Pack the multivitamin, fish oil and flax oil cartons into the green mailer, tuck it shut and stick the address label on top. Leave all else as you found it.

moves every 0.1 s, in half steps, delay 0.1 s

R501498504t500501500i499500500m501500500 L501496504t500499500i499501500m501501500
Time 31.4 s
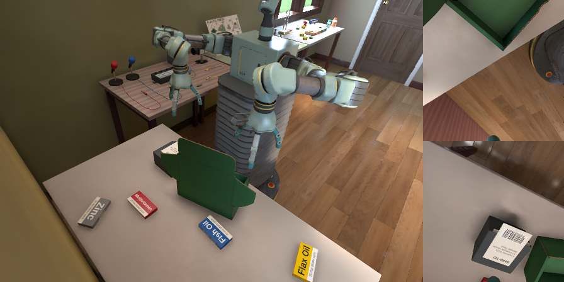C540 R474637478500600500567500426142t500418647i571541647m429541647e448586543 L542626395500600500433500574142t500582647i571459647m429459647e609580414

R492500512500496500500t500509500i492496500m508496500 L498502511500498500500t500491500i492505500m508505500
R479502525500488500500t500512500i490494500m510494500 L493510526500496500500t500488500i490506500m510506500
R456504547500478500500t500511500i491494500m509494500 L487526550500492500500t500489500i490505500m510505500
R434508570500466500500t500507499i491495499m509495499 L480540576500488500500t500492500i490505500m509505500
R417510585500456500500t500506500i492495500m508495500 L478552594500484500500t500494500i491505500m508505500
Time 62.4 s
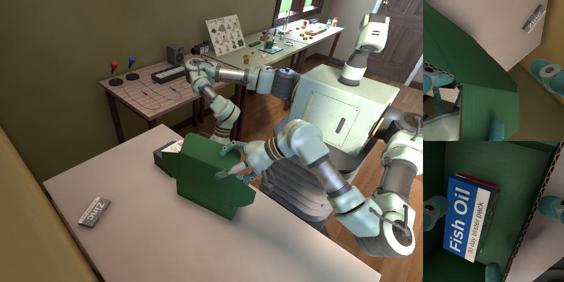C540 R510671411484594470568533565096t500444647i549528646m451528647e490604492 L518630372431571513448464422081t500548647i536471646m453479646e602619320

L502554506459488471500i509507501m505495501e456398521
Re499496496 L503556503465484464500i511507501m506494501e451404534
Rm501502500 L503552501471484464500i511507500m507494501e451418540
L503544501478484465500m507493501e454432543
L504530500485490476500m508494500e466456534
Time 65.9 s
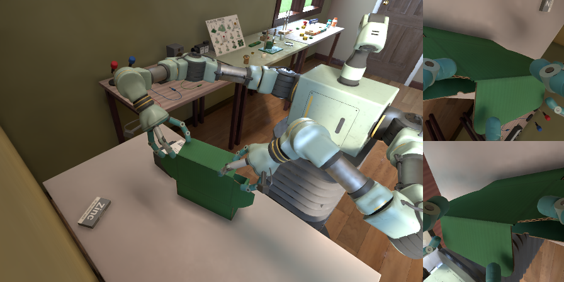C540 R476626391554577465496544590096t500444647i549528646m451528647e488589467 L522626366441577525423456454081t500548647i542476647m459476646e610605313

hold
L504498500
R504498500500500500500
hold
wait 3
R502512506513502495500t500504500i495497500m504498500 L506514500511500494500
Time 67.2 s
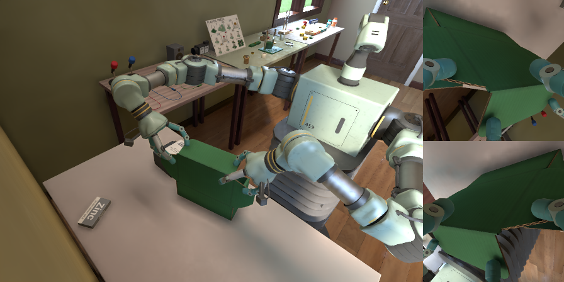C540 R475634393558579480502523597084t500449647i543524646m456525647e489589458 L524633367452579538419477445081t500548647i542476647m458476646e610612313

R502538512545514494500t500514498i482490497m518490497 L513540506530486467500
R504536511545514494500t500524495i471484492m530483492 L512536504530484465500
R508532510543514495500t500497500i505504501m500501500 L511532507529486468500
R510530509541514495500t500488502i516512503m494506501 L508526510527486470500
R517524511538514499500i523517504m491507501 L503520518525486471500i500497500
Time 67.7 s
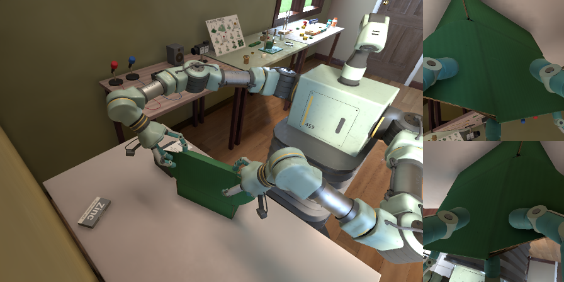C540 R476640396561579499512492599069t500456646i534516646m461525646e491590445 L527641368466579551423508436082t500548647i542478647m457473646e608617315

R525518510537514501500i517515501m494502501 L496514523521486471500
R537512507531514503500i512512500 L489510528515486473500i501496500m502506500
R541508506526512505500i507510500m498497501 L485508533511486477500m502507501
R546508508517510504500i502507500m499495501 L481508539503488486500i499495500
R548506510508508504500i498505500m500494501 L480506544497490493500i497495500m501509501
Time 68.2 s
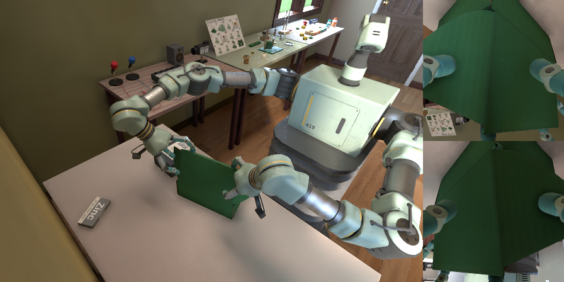C540 R481643397561579510520472594091t500452647i553528647m455529647e491590446 L525643373476578557432529432084t500548647i546476646m460469646e603619319

R550508513498506505500i494503500m501494500 L479508546491494499500i495496500m500509501
R550510513491502510500i492501500m501494500 L482510549485496501500i493498500m499509501
R549512516485502512500i491500500m502495500 L488514547481498505500i492499500m498509501
R546514519482502513500i490498500 L494518547478498508500i492499500m497509500
R541520523480502514500i490498500 L500522545476500511500i493500500m497508500
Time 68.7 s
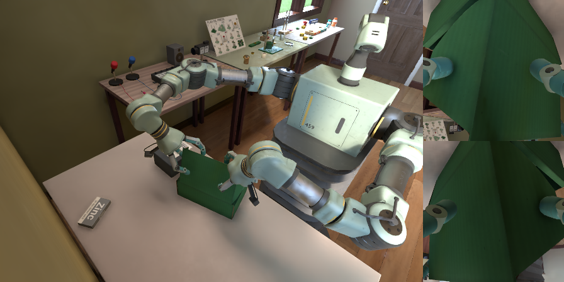C540 R490646400556583505523479595086t500452647i547529646m457523647e488592461 L522646382474583550433522429081t500548647i543474646m459477647e597618323

R537524529480500514500i491497500m501498500 L505526543476500509500i494500500
R529528532478500517500i492498500m501499500 L513530540474500510500
R523530534477500517500i492498500 L518532536471500509500m497504500
R517532534479504519500i491498500m501499500 L520534531471496509500
R513532534480506520500i490498500 L523536526470492505500i496498501
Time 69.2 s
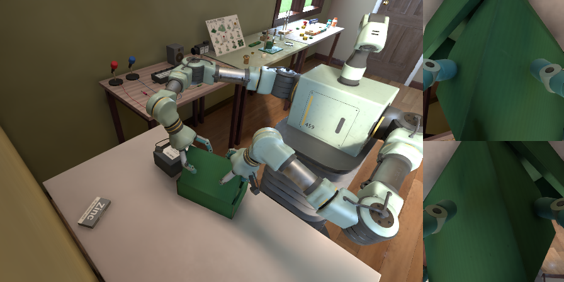C540 R495652406545589492524496597082t500451647i545525647m458523647e488597479 L525652390470589535432505427080t500548647i541476646m458477647e595616325

R506534532481508524500i490499499m501499499 L527536520468490506500m498504500
R501534532479508525500m501499499 L529536515465492504500i498499501
R497534531479508523500i492501499 L530536510468492506500m501503500
R492534531480506520500i496502500m502500500 L531534508471494507500i501500500m503503500
R490534531483504517500i498502500 L534534506474496505500i503501499
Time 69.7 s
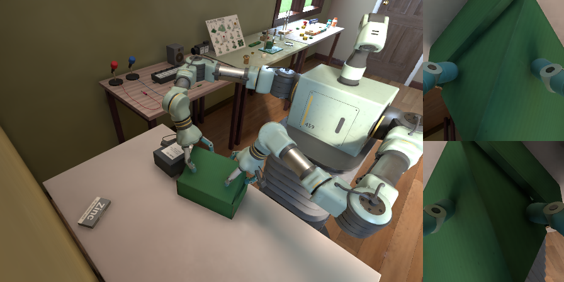C540 R494660412530593477528515595079t500449647i537523646m458523646e490602495 L530660393465593513436486425083t500550647i539475647m452478647e591613328

R490530530487500516500i500502500 L534532504478500504500m506503500
R491522522492500512500t500505500i505500501m500500501 L528524500485500501500t500493500i494506499m509500500
R495514515t500503499i500496500m502499500 Lt500491499i491506499m510500500
Rt500508499i493493499m508495499 Lt500490499m508502499
Lm505505499
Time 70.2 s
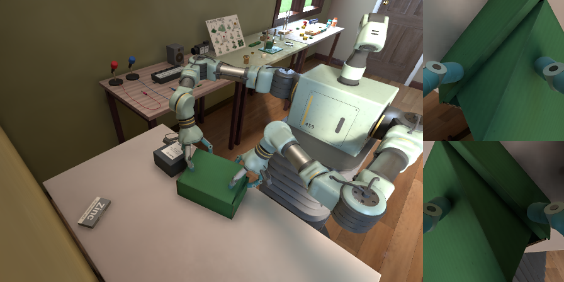C540 R493664415523593470526524594079t500445646i536521646m459523646e493604502 L533664393462592504436476427078t500552647i533481646m455475647e589611329

Rm507496499 L510502498t500492500m505506500
Rt500507500m504498500 Lm504506500
hold
Ri497497500
R498504507500498500500t500504500i499499500m501499500 L512504504499500498500t500496500m502502500
R496508512499490503500t500501500i500501500m500500499 L517508511495502498500t500499500m500499500
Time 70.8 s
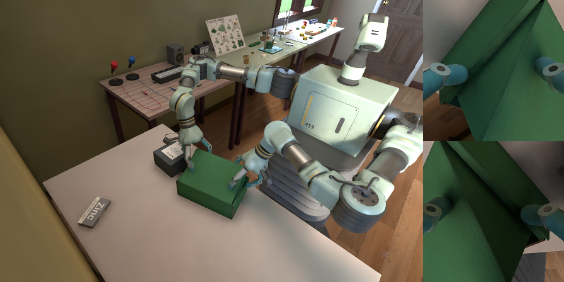C540 R493664415523593470526524594075t500445646i533519646m462522647e493604502 L533664393462592503436476427077t500552647i532481646m455477647e589611330

R496514518498484505500t500499500i502501500m499501500 L522514518493508498500t500501500i501499500m499499500
R498518522498480505500t500498500i503502500m498501500 L522518518493512498500t500501500i503498500m498498500
R502522523503480503500t500498500i504503500m498501500 L518522519499516496500t500499500i504498500m497498500
R507524519508480499500t500496500i511506500m492504499 L513524518506518493500t500501501i511494501m494496500
R509526514514482497500t500495501i516509501m488506500e488498473 L509526518512518491500t500502501i517490501m491494500
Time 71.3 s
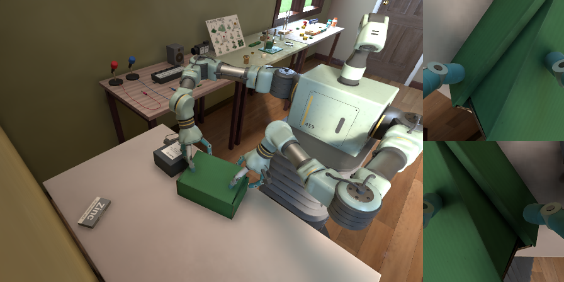C540 R493667419524593472513526596090t500436646i538523646m456526646e494605504 L536667396463593503430474433092t500564646i537479646m451474647e588611331

R512526510517484494500t500496501m491505500e487498464 L504526518514516491500i515491501m496496500
R511522507515488494500i510506500m496502500e487496466 L499522515512514493500
Ri510507499 L498516511
R502516506t500501500i510508499 L497514510507508495500t500494501
R498512505503498497500i510509499 Lt500492501
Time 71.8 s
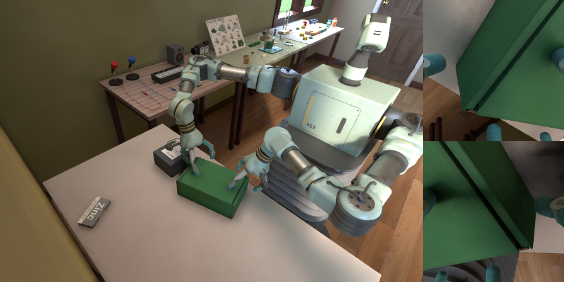C540 R495670420528594481506519598106t500431646i547526647m448530646e492604500 L537670398466593510425480437111t500570646i551470647m447470647e589616330

Ri511509498 Lt500491501
Rt500501501i512510498 Lt500490501
R496506508t500510501i501502499m504498500 L500502504t500487501i498502499m502501499
R495488508t500518501i491496499m511494500 L503484503t500481501i491506499m509505499
R492464512i491495499m511494500 L505462502i490506500m510505500
R493436511500504500500t500516500i490494500m511494500 L508448504i489506500m511506500
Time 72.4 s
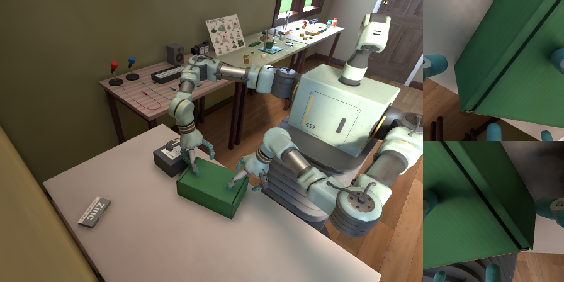C540 R494669420528594481506519598093t500438647i543524647m454526647e492603500 L536669398467594511424481437097t500561646i546473646m452473646e589615330

R499418509495508504500t500508500i490494500m510494500 L508440499501502497500t500493500i489506500m511506500
R505418524489516511500t500505500i490494500m510494500 L512438493497502493500t500496500i490506500m510506500
R506434545483526517500t500507500i489494500m510494500 L513440484494504485500t500495500i491505500m510506500
R502460568478532521500t500512500i490495500m510494500 L515444477492506479500t500489500i496503500m504502500
R499484577476534522500t500512500i495498500m510494500 L518450468491506476500t500488500i496502500m505502500
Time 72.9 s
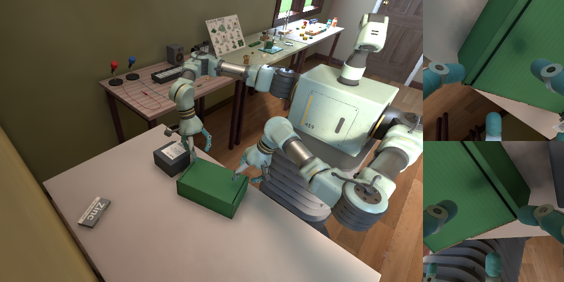C540 R493655425520594472514525596059t500455647i528516647m469518647e498601513 L538658397473596511422485439065t500547646i532482647m467481647e588605330

R497504578476534522500t500512500i496498500m504498500 L522458457488506475500t500489500i498501500
R498516574476534522500t500512500m504498500 L524464450488506475500t500493499i488507497m513508497
R498522569477536524500t500508498i488493496m511494496 L525472446489506476500t500498500i499500500m501501500
R497526565477536524500t500503500i499499500m502499500 L523476447491506476500t500491498i490506497m510506497
R497528561477536524500t500507498i493495497m508496497e592520581 L522482451492504478500t500500501i505497501m495497501
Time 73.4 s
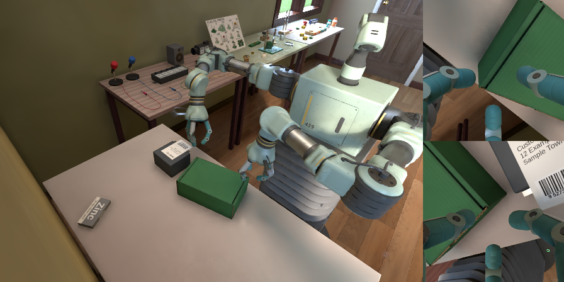C540 R491657440496589455531544584031t500473646i518511645m481511645e516605536 L543651388490599504418494443045t500534646i525485646m475485646e591594328

R496530557475534524500t500517494i483490491m517490491e591520571 L517484459493504481500
R494532552475534524500t500500501i504503501m496502501e587522561 L514490474
R492534548474534523500i510506504m491505504e585526556 L508494486t500501500
R491534544474534523500 L505496496497500499500
R489536538476534522500
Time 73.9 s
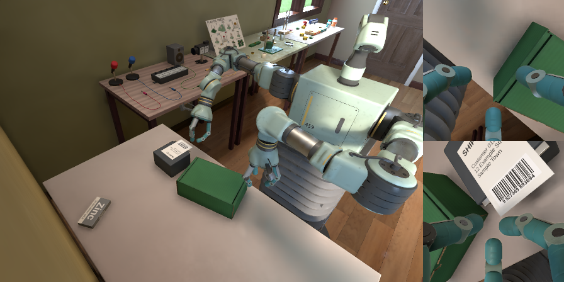C540 R489664451469577444541564565029t500476646i519511646m481511645e534610549 L545649381500600501416500445051t500534647i529483646m471483646e592590328

R484536532477534524500
R481536524476532522500
R488524513483524517500 L502498499
hold
R500502500
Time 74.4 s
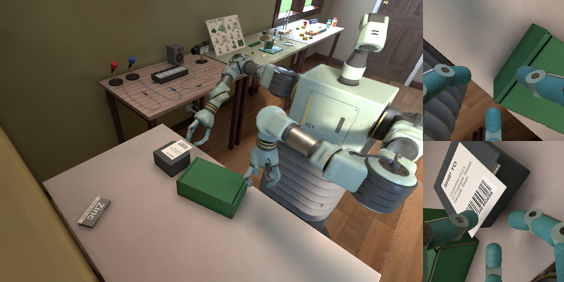C540 R485671456447562443543578545035t500474647i522513647m478513646e545621553 L545649381500600500416500445051t500533647i529483646m471483646e592590328

hold
hold
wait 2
R503496501
R500494500
hold
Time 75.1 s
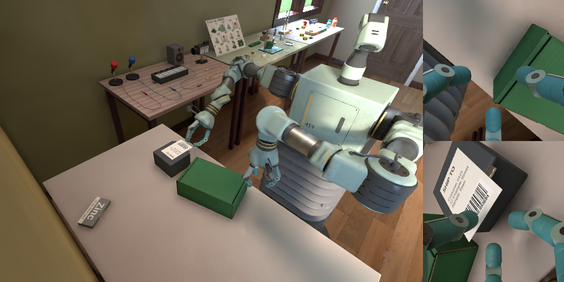C540 R484671456445562443543579545035t500474647i522513647m478513646e545622553 L545649381500600500416500445051t500533647i529483646m471483646e592590328

hold
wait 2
R498498494t500506500i496497500m504498500
R491498486
R483498478t500506500i495497500m504497500
R478498476t500506500i495498500m504497500
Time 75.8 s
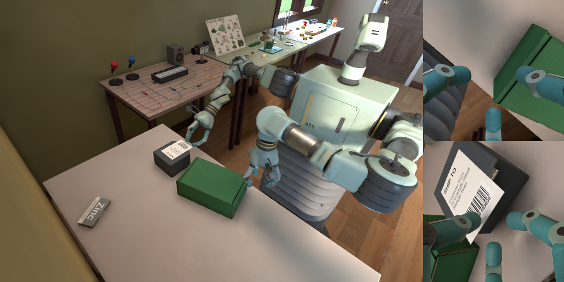C540 R483671455446562443542579545027t500479647i519511647m481511647e542622552 L545649381500600500416500445051t500533647i529483646m471483646e592590328

R478498476t500506500i495498500m504497500
R484498480t500506500i495497500m504498500
Rt500506500i495497500m505498500
R498496494t500506500i495497500m505498500
Rt500506500i495497500m505497500
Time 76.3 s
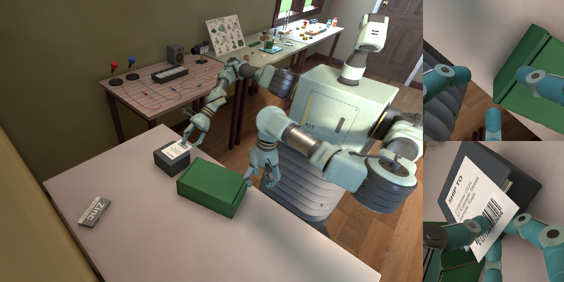C540 R479671451445562443543579545011t500488647i512507647m487508647e537622549 L545649381500600500416500445051t500533647i529483646m471483646e592590328

Rt500502499i498499499m501499499
Rt500507496i491494494m508494495
Rt500513492i484490489m515490490
Rt500517490i480488486m519489487
R503494501i484489489m516490489
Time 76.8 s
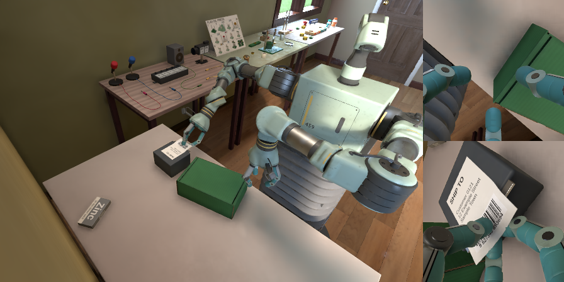C540 R479671451445561443542579544002t500491646i507505645m492505645e536622549 L545649381500600500416500445051t500533647i529483646m471483646e592590328

R505466502t500512494i489492493m511493493
R505432502t500507497i494495497m505496497
R505394502t500506497i496497497m504497498
R506374500500496500500t500507496i495497497m505497497
R507380495500482500500t500509496i493496496m507496496
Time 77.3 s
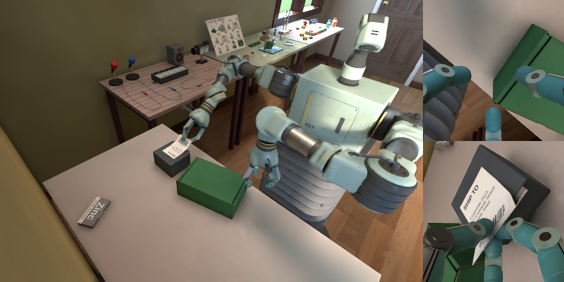C540 R479660451445562443543579544000t500492646i506504644m493504644e537617550 L545649381500600500416500445051t500533647i529483646m471483646e592590328

R508398488500466500500t500509495i492495495m508495495e500470504
R511416479500456500500t500510495i491494495m509495495
R518428468498452501500t500511494i490493494m510494494
R526442456498450501500i489493493
R532456448498450501500t500513493i488492492m512493493
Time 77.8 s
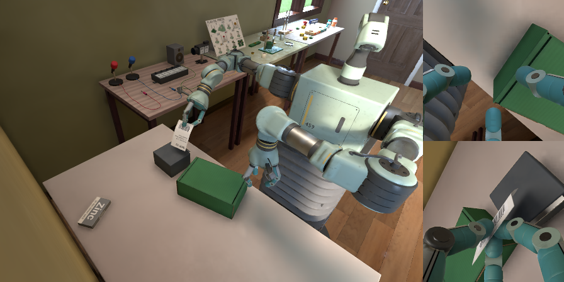C540 R481641447461562432531578554000t500492646i506504644m494504644e535611550 L545649381500600500416500445051t500533647i529483646m471483646e592590328

R534470442498448501500t500514492i487492491m513493492
R533482440500450500500i486491490m514492491
R533490440500450500500t500515491i485491489m514491490
R535496440500450500500i484490489m515491489
R536500442500450500500
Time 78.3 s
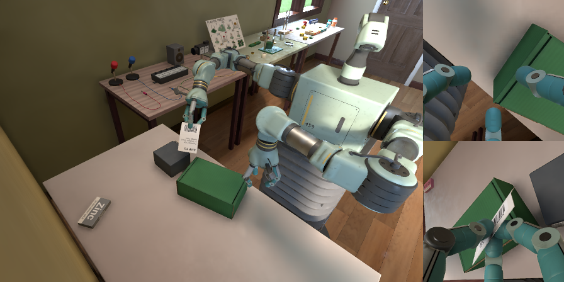C540 R488637435487562422510579561000t500492646i505504644m494504644e524608543 L545649381500600500416500445051t500533647i529483646m471483646e592590328

R534504442498450501500
R533506445498450501500
R531508446500450500500
R531510446500450500500
R529512446500450500500
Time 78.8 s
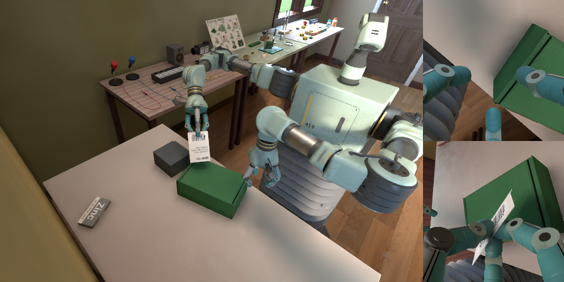C540 R495638423515562423488579560000t500492646i505504644m494504644e512604532 L545649381500600500416500445051t500533647i529483646m471483646e592589328

R530514448500450500500
R530514448500450500500
R530514450498450501500
R530514450498450501500
R528514451500450500500e448488406 Le500502500
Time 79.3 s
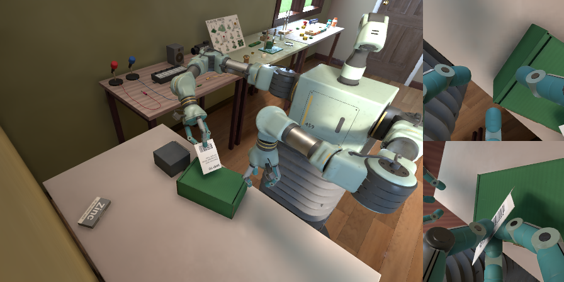C540 R501642413542561433468579552000t500492646i505504644m494504644e500602517 L545649381500600500416500445051t500533647i529483646m471483646e592589328

R528514451500450500500e450490401
R528514451501450502500e454490395
R528514451499450503500e458490390
R529516453500450500500e464494387
R526512456500452500500e471498394
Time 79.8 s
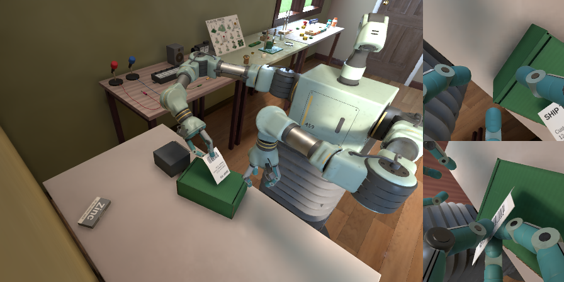C540 R507645403562562452451579538000t500492646i505504644m494504644e491600496 L545649381500600500416500445051t500533647i529483646m471483646e592590328

R520508469500466500500
R513502482
R507500495
hold
hold
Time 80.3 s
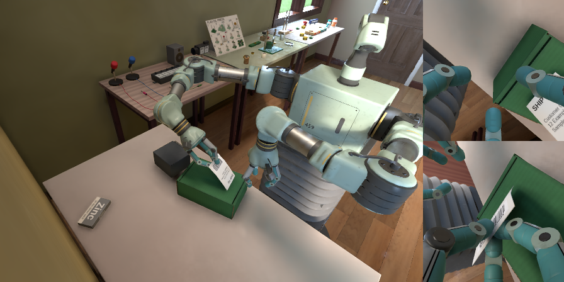C540 R510647399570561464446579528000t500492646i505504644m494504644e489600487 L545649381500600500416500445051t500533647i529483646m471483646e591589328

hold
R488510507 L481498511500488500500
R473522514 L456498525500474500500
R461538521 L433498542500460500500e445518557
R458546524 L420498549500454500500e437518571
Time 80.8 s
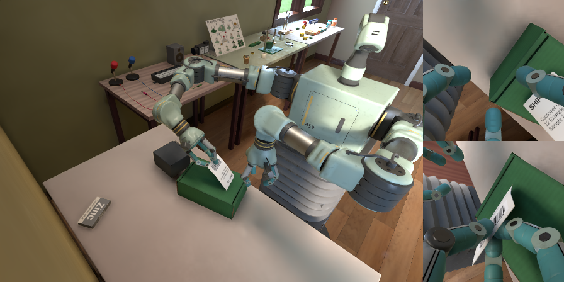C540 R507649400570561464445579528000t500492646i505504644m494504644e489601487 L541649383500600500421500439051t500533647i529483646m471483646e587590333

R465550520 L417498553500452500500
R472550517 L417498551500452500500
R483546511 L425506545501456502500
R486542509 L438520538501462502500
R491536505 L457544527499472503500
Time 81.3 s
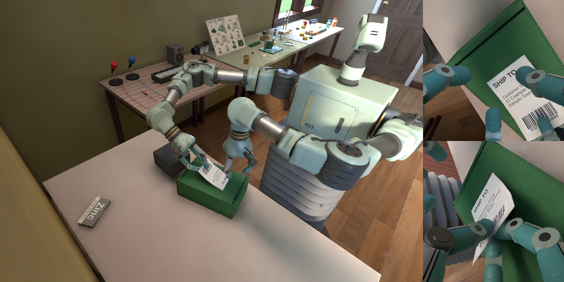C540 R500660404570561464446579528000t500492646i505504644m494504644e488606486 L524649393501600500445501416051t500533647i529483646m471483646e576593348

R495528504 L474562516499482503500
R502516499 L490572508
R507506497 L499572503
R511500496 L503560501
R513496495 L502546499
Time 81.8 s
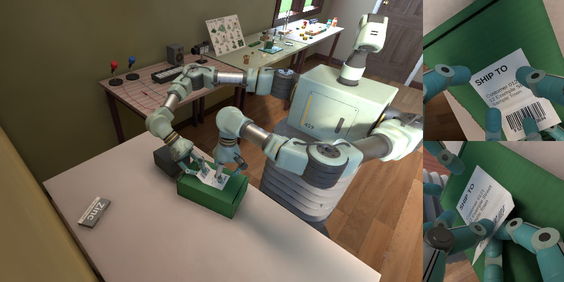C540 R499665404570561464445579528000t500492646i505504644m494504644e488607486 L519662396500600500454500411051t500533647i529483646m471483646e573603351

R511496496 L504526499
L504512500
hold
Li500500501m499500501
hold
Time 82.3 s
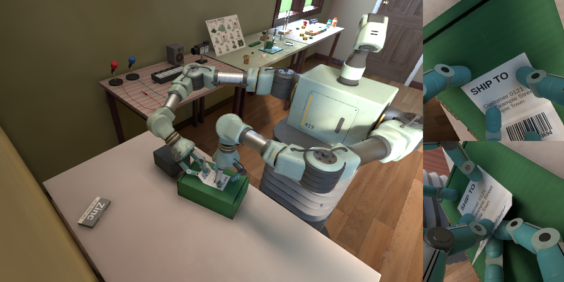C540 R500665404570562464445579528000t500492646i505504644m494505644e488607486 L519666396499600500454499411051t500534646i529483646m472483646e573604351

hold
R506496498
Rt500508496i492495495m508495495 Lm498500501
Rt500499500i499500500m500499500
Rt500498500i501501500m499501500
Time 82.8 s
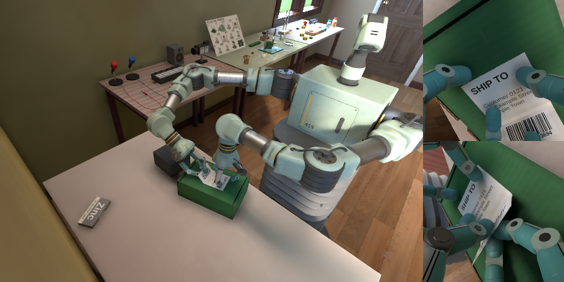C540 R500665404570562464445579528000t500492646i505504644m494505644e488607486 L519666396499600499454499411051t500533646i529483647m472483646e573604351

Rt500498500i503501500m498501500 Lt500501501
Rt500497500i503502500m497502500 Li501500500m497500501
Rt500491500i507504501m492504501 L504506499501500497500
Rt500483500i515508502m481510502
Rt500478500i522511502m475513502 Lm498499501
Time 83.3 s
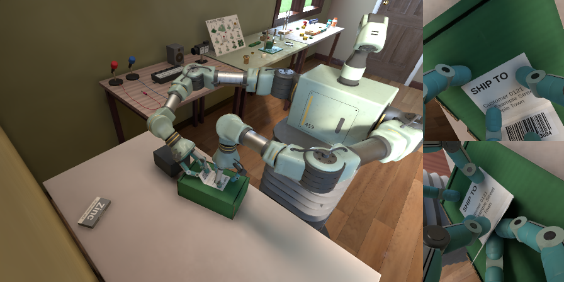C540 R500665403570561464445579528013t500484647i511508645m488508645e488607486 L519666396499600499454499411051t500533646i529483647m471483647e573604352

Rt500475500i525513501m475514501
Rt500477500i524514500m479512500
Ri522514499m482512500 Lt500502501
Ri519514499m484511500
Ri517514499m486511500
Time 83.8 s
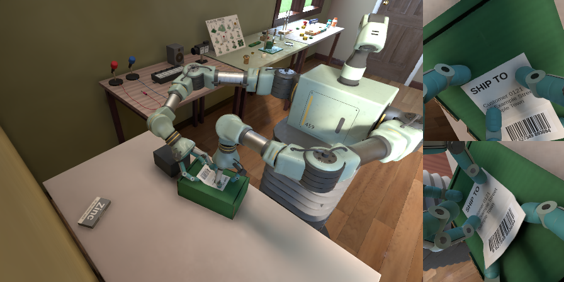C540 R500663403570561464446579528075t500451647i538518645m460520646e488607486 L519666396499600499454499411051t500533646i530483647m471483647e573604352

Ri515514500m488511500 Lm498499500
Ri514514500m490511500
Ri513515500m491512500
R491510505 Lt500503502
R475510514i512516500m492512500
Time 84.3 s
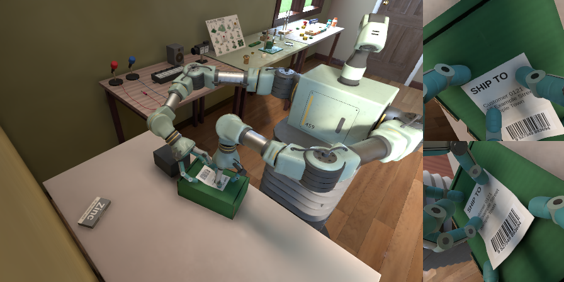C540 R500663403570561463446579528084t500450647i544521645m454523646e488607486 L519666396499600499454499411052t500533646i530483647m470483647e573604352

R454508526m493513500 Lt500503501m501500500
R434504535i510516500m495512500e499492492
R422498542m497512500 L504500499
R416486544i505515500m499512499 L503492501m501501500
R422468542i503514500m501511500 L485486510
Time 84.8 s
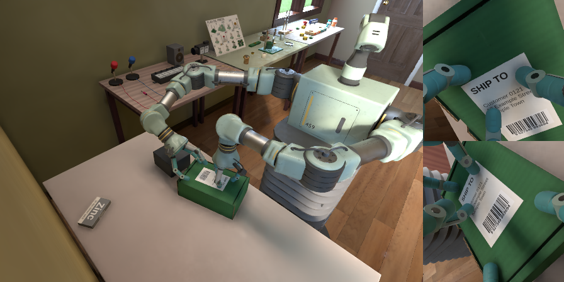C540 R490662409571561463446580527094t500450647i552524646m449527647e488606485 L519666396499600499454499411052t500533647i530483647m470483647e573604352

R429448539i499513500m502510500 L452484525t500503501
R447430535i497510500m504500500 L438492534t500500499
R467422532i492494500m505492500 L453508528t500498499
R481428535i492488500m505490500 L478516517
R484438542i494489500 L496514506
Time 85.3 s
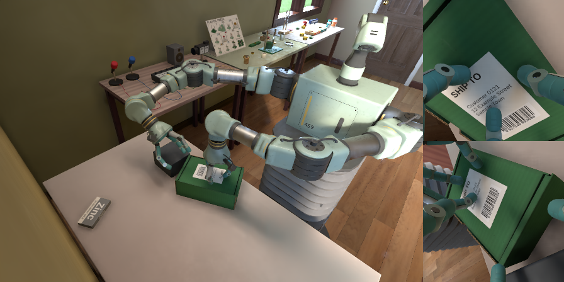C540 R477651416570561464446579528093t500450647i548534647m454531647e488600485 L510666401501600500454500411052t500535647i530483647m471483647e568603362

R487454539i497494500m502496500
R489474528 Li499500500
R495488515
hold
L504492499m499500500
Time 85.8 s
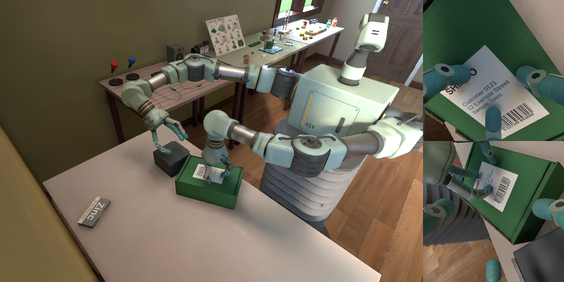C540 R475644422570561464445579528085t500450647i544526647m456525647e489598487 L509666401500600499454499411052t500534646i530483647m471483647e568604363

L504466499
L523442493t500500501
L556426483
L591428470e539466415
L617436458
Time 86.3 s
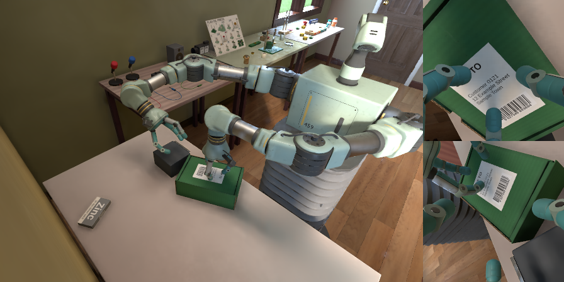C540 R474644422570561464446579528085t500450647i544526647m456525647e489598487 L513658400500600500454500411051t500534647i529483647m471483647e571597356

L628442454t500500499
L632446453
L625450457
L610458463
L582468473
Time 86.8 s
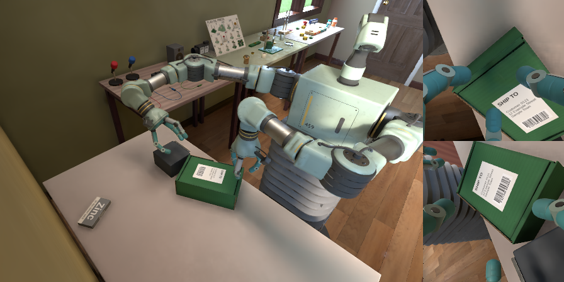C540 R475644422570561464446579528085t500450647i544526647m456525647e489598487 L538647391499600500454500411051t500534646i529483647m471483647e584592335

L549482484
hold
hold
hold
hold
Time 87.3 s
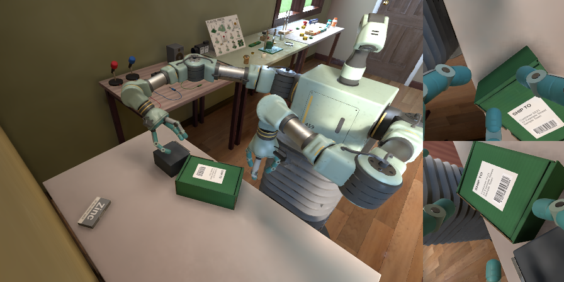C540 R474644422570561464446579528085t500450647i544526647m456525647e489598487 L546644388500600500454500411051t500534646i529483647m471483647e588591332

hold
hold
R506496500
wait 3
R524504489504496509500t500508500i493496500m507496500
R543514477507492519500t500511500i490494500m510494500
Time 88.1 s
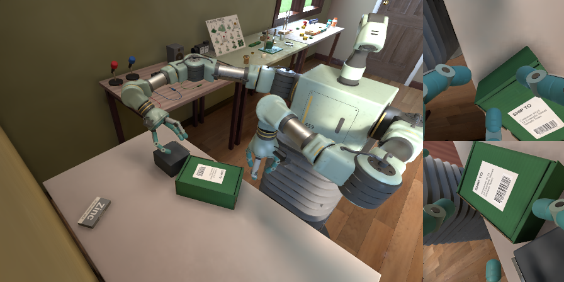C540 R475644422570561464445579528084t500450647i544525647m457525647e489598487 L546644388500600500454500411051t500534646i529483647m471483647e588591332

R567524462511486530500t500512500i490494500m510494500
R582530452514484537500t500501500i499499500m502499500e503480503
R591532447516482541500t500506498i493496498m507496498e501478491
R593534446516482543500t500504500i497498500m503498500
R588538450516484541500i496498500m504498500
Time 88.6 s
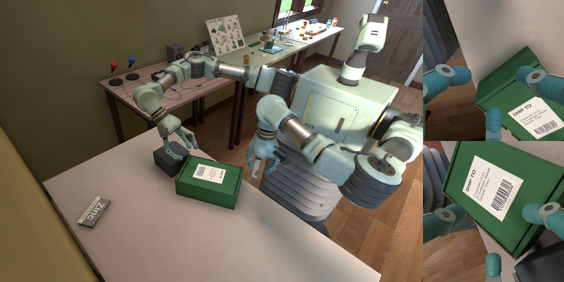C540 R488651414557579477427562528059t500463646i533519646m468519646e489594488 L546644388500600500454500411051t500534646i529483647m471483647e588591332

R577544456513486536500t500503500i496497500m504497500
R555552471509490524500t500511497i487492496m514492496
R530556484t500500499i500500501m500500501
R513550495t500497501i503502501m496502501
R504536500
